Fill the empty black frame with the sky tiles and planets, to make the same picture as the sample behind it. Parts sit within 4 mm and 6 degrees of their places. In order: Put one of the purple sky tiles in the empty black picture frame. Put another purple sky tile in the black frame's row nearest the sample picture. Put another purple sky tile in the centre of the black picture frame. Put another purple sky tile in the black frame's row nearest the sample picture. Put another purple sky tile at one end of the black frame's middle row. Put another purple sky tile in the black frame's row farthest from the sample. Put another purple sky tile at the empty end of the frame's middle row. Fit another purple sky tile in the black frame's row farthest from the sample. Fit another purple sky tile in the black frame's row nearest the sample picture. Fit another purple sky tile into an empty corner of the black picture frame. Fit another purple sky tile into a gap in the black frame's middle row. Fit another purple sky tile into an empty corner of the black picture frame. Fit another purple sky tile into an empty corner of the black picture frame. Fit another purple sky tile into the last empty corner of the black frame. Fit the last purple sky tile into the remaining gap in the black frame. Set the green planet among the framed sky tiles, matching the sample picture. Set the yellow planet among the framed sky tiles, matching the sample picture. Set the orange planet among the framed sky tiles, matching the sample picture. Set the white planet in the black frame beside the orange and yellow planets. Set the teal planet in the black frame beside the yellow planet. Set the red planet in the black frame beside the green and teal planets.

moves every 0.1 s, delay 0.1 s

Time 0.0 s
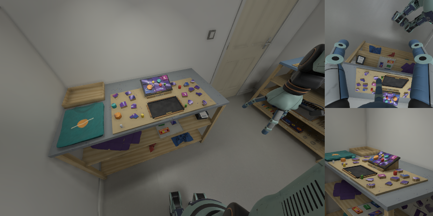C547 R613589323501600500400501495142t500418647i571541647m429541647e561505257

hold
B501501501
B504504503
B508509505
B512513507
B515517510
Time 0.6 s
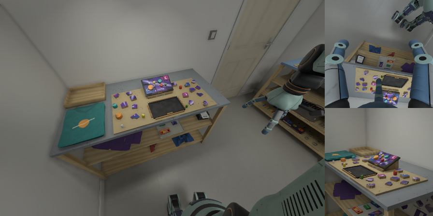C547 R613590323500600501400500495142t500418647i571541647m429541647e561505257

B518522513
B521525515
B524528516
B527531518
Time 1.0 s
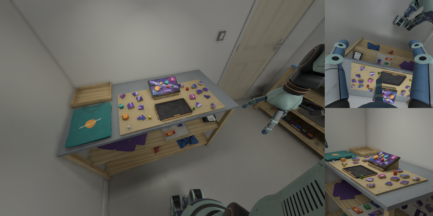C547 R613589323500600500400500495142t500418647i571541647m429541647e561505257

B529534519
B531535521
B532537522
B532538522
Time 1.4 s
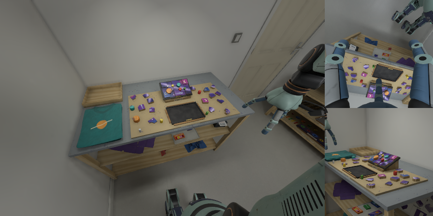C547 R613589323501600500400501495142t500418647i571541647m429541647e561505257

B533539522
B533539523
B532538522
B531537521
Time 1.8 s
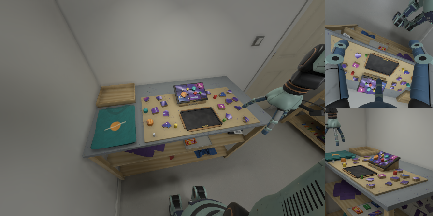C547 R614589323501600500400501495142t500418647i571541647m429541647e561505257

B531535521
B529533520
B527531518
B524528516
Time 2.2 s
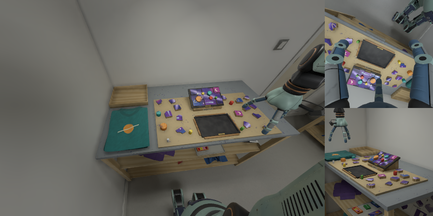C547 R613589323501600500400501495142t500418647i571541647m429541647e561505257

B521525515
B518521513
B515517510
B512513507
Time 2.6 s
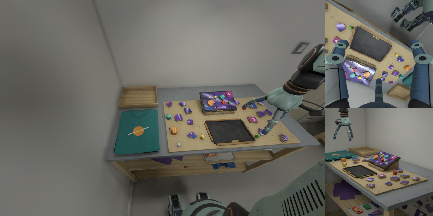C547 R614589323501600500400501495142t500418647i571541647m429541647e562505257

B508509505
B504505503
hold
hold
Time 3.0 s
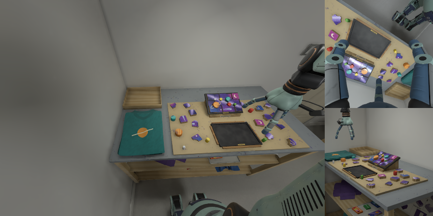C547 R614589323501600500400501495142t500418647i571541647m429541647e562505257

hold
hold
hold
R497500501500504500500
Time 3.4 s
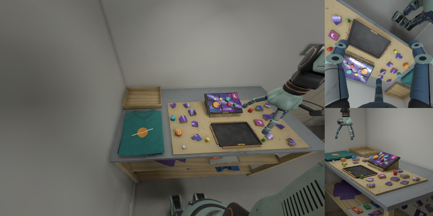C547 R613589323501600500400501495142t500418647i571541647m429541647e561505257

R494500501500508500500t500501500i499500500m501500500
R488500503500515500500t500506502i493496503m507496503
R484500504500521500500t500504500i496498500m504498500
R481503504500524500500t500506502i492495503m508495503
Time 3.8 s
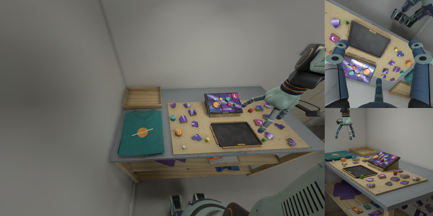C547 R611589324501600500400501508142t500420647i569540647m431540647e560505256

R480506504500525500500t500516503i479488504m521488504
R480510505500526501500t500502499i499499498m501499498
R480515505500526501500t500504498i498499497m502499497
R480520505500526500500t500498499i503502499m497502499
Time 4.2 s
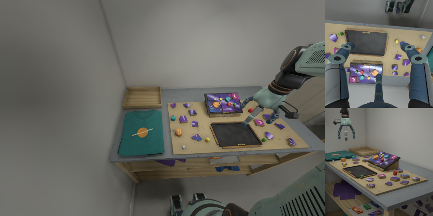C547 R602592326501600500410500544113t500432650i554531651m446531651e558504255

R480523505500526500500t500514501i484491501m516491501
R480525504500526500500t500506499i499499499m501499499
R481526504500526500500t500508498i497498497m503498497
R480527504500526501500t500504498i502501497m498501497
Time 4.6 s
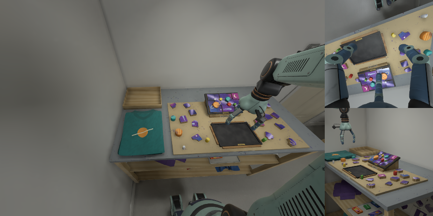C547 R594602328501600500434500575102t500438649i550529649m450529649e558505257

R480527505500526501500t500506500i492495500m508495500
R480525505500525500500t500499500i497499500m503499500
R480524504500525500500t500507500i496498500m504498500
R481521504500525500500t500508499i497498499m503498499
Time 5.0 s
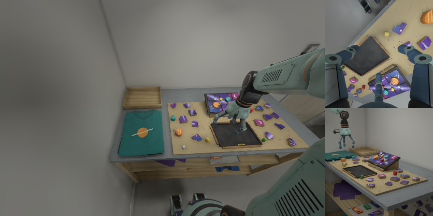C547 R585613330500600500467500594097t500442647i548528647m451528647e558506261

R483517504501523500500t500509499
R487512503501518500500t500500499i496498500m504498500
R492508502500511501500t500501500i496498500m504498500
R496503501500505501500t500507500i490494499m510494499
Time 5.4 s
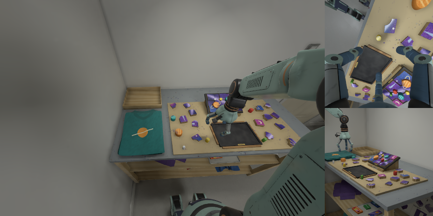C547 R578621332501600500500500600088t500450646i546526647m454526646e557507264

Rt500518498i480488496m520488496
R500500500t500505500i494496500m506496500
R500500500500500500500t500495501i505503501m495503501
hold
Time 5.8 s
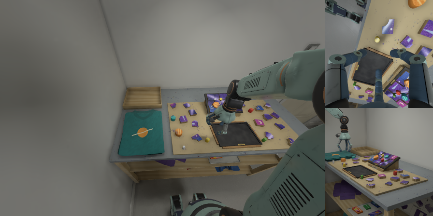C547 R576622332500600500504500600058t500461645i531518645m469518645e557508265

Ri508505501m492505501
Rt500498500
hold
R499501501
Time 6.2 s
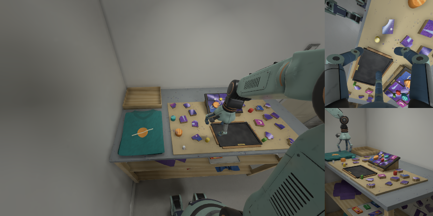C547 R576622332500600500504500600081t500451647i542524647m458524647e557508265

R497503501t500501500i499499500m501499500
R494508502t500505499i494496499m507496499
R492513502t500504500i496498500m504498500
R490519503t500511499i487492498m513493498
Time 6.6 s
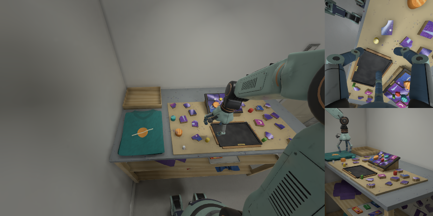C547 R575624333500600500504500600075t500454646i539523646m461522646e557508266

R490522503t500504500i498499500m502499500
R490524503t500508499i490494498m510494498
R489525503t500500501i500500501m499500501
R490525503i502501501m498501501
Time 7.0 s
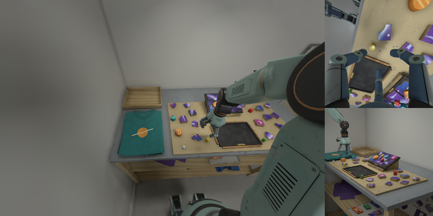C547 R570634334500600500504500600058t500462646i532518646m469518646e557511272

R490525502501500500500
R490523502t500499500
R491519502i501501500
R493513502
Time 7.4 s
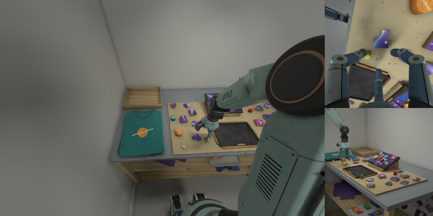C547 R566645335500600500504500600063t500460647i535520647m466520647e557515280

R496508502
hold
R499501500
hold
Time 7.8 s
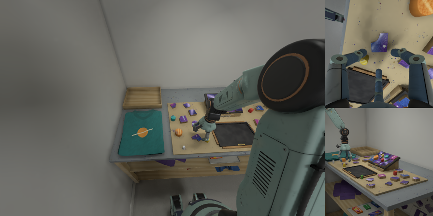C547 R564648336500600501504499600064t500460647i535520647m465520647e557517283

R500500500
R500501500
R500508500
R500515501500499500500
R500518501
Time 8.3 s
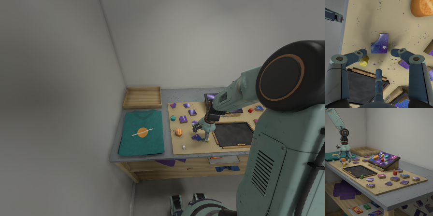C547 R564650336500600501504499600064t500460647i535520647m465520647e557517284

R500517500t500501500i499499500m501499500
R500511499t500504499i495497499m505497499
R500506500t500505500i496497500m504498500
Rt500505500i496497500m505498500
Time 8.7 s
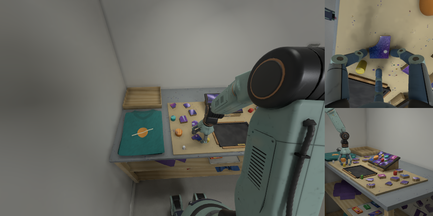C547 R564656336500600501503499600059t500462646i532519646m468519646e557521289

Rt500504500i496498500m504498500
Rt500505500i496498500m504498500
Rt500500501i499500500m504498500
Rt500501500i498498500m502499500
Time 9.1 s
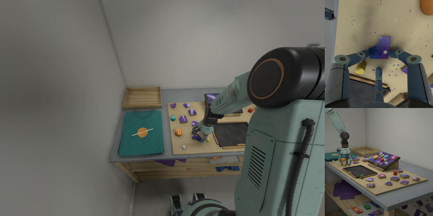C547 R564656336500600501503499600051t500467647i529517647m471517646e557521289

R500500500t500503499i496497499m503498499
R500495500
R501488500500501500500t500505499i495496499m503498499
R505481498500506500500
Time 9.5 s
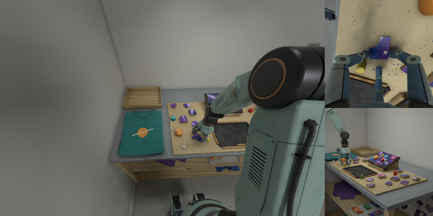C547 R564655336500600501504499600048t500467647i528518647m474515646e557520288

R510477497500513500500
R519480495500524500500i496495499
R527487492500533500500
R532495491500537500500
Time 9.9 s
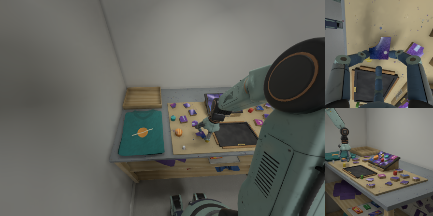C547 R570646334500600501530499595046t500468647i528518647m476514646e559516282

R534498490499540500500
R533500490499541500500
R533500490500540499500
R534500490500541499500
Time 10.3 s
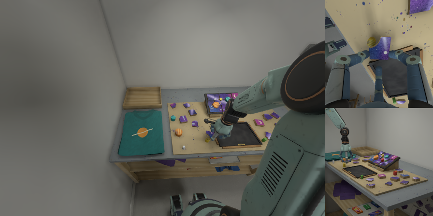C547 R585645330500600501579500562046t500468647i528518647m476514645e564515279

R534500490500541500500
R533502490500541500500
R533505490500540500500
R532509491499539500500
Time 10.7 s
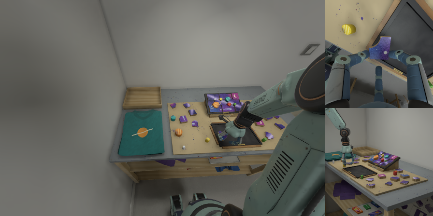C547 R599646325500600501600500504046t500468647i528518647m476514645e570516279

R530512491499537499500
R523512493500527499500
R514509496500517499500i497494498
R507505498500508500500
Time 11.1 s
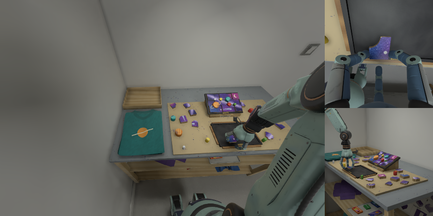C547 R611650322500600501591501458046t500468647i528518647m476514645e577519281

R502501499500503500500
R500500500
hold
hold
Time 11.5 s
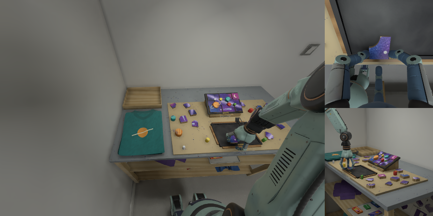C547 R612651322500600501589500454047t500467647i529517647m476514645e578520281

R500502500501499499500
R500505500502498499500
R500506500
R500507500
R500505499
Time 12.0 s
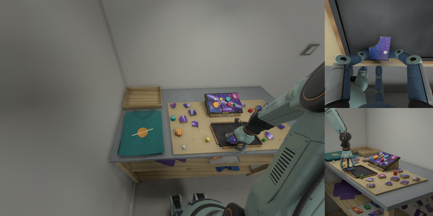C547 R612653322501600502590500455047t500467647i529517647m476514645e579520282

R500502498t500503499i497496499
R500501498t500501500i499499500
Rt500499500i501501500m499501500
Rt500497500i503502500m497502500
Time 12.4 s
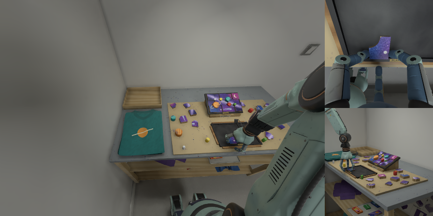C547 R612654321501600502590500455047t500467647i529517647m476514645e579521283

Rt500495500i504502500m495503500
Rt500495500i505502500m493504501
Rt500497500i502500500
Rt500499500
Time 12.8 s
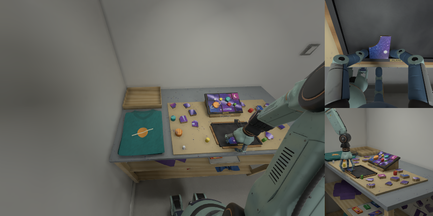C547 R612654321501600502590500455056t500463647i532519647m472516646e579521283

R500499500
R500494500m498501500
R499488501500499500500
R494484506500495500500
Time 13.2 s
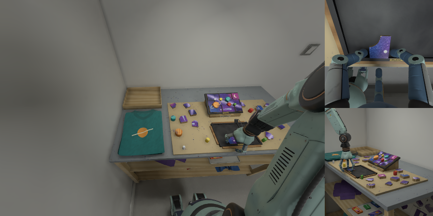C547 R612653321501600502590500455060t500461647i533519647m468518646e579520282

R486484515500490500500
R474490528500483500500
R464496539499475500500
R458500544499471500500
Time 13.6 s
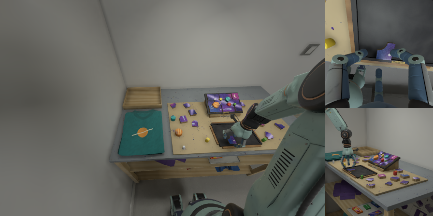C547 R606647328501600502595500470061t500461647i533519647m467519646e574518281

R456501546500470500500
R455500547500469500500
R455500547500469500500
R455501548501469500500
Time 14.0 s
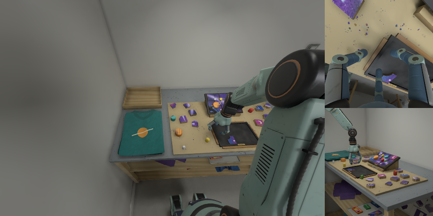C547 R587647348501600501599499514061t500461647i533519647m467519646e566523290

R455501547501469501500
R456500547500469501500
R456500547500470500500
R455501547500470500500
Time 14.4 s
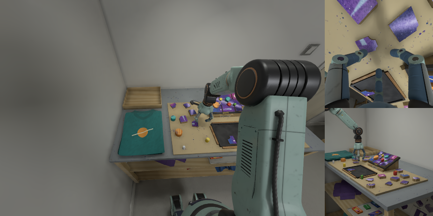C547 R567647368501600501581499558061t500461647i533519647m467519646e559531300

R455501547500469501500
R455501547500469501500
R456501547501470500500
R458501545501471500500
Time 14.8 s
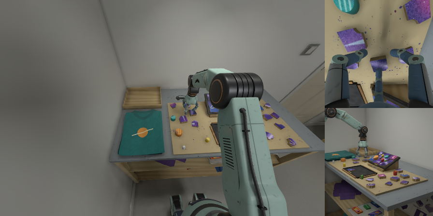C547 R548647389500600500547500589061t500461647i533519647m467519646e550546312

R461500543501473501500
R471500533501480501500
R481501521501487500500
R491500511501493500500
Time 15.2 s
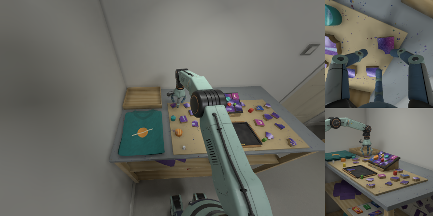C547 R532648406500600500510500600061t500461647i533519647m467519646e542569321

R497500504
hold
hold
R500508500
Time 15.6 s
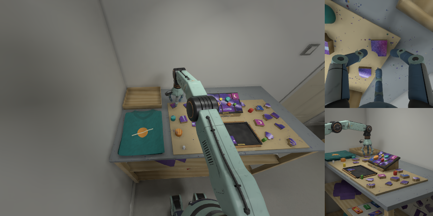C547 R529648409501600500503500600061t500461647i533519647m467519646e540576323

R500515500500499500500
R500518501
R500515501t500502500i499499500m501500500
R501511500
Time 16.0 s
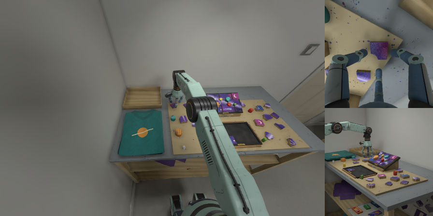C547 R529653409500600500503500600061t500461647i533519647m467519646e540579324

R500506500t500506500i495497500m505497500
R500502500t500506500m505497500
Rt500506500i495498500
Rt500505500i495497500m504498500
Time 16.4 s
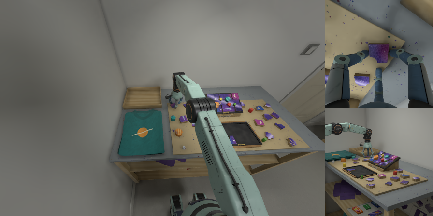C547 R529656409500600501503499600053t500466647i531518647m470517646e540580324

Rt500501500i499500500m504498500
Rt500503499i496498499m503498499
R501500499t500504498i495497498m502498499
R502495492500504499500t500505498i494496498m503498499
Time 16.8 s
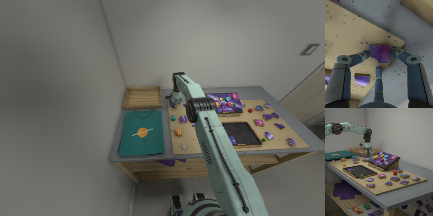C547 R529656409500600501502499600048t500469647i530518647m474515646e540580324

R504488482500509499500
R510482468500515500500t500504499
R518480456500521500500i496495499
R528484452500525500500
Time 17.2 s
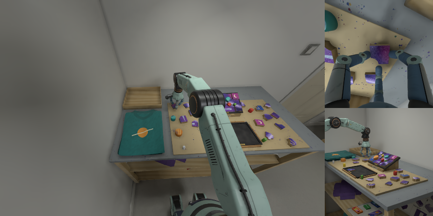C547 R531652401501600501515499599044t500470646i529518646m477513645e542562319

R538491452500527500500
R545497457499527501500
R550500462499528501500
R554501467499528500500
